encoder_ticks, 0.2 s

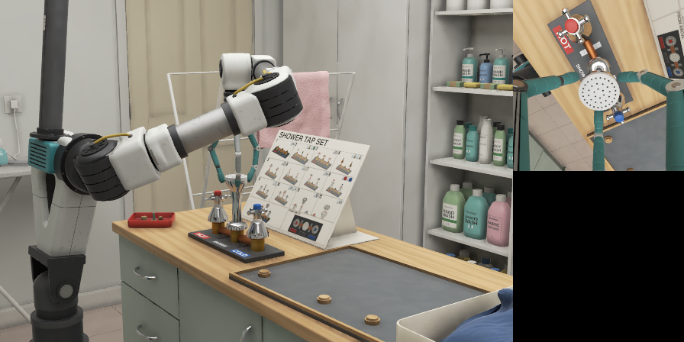R joints 122 34 -96 97 -68 96 -57, 484 -65 1061, 0 0 -100, 51 -86 0, 65, tips 0 -39 200, 34 20 199, -34 20 199. Torso joints 270. Base. Camera -575 -1607 1430, 58 79 -18, 81 -59 -1
3439,2438,960,3157,1278,3145,1395,65,0,-39,200,34,20,199,-34,20,199,270,0,0,2048

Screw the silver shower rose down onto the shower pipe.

3403,2439,1008,3155,1255,3175,971,64,0,-38,200,33,20,199,-33,19,199,270,0,0,2048
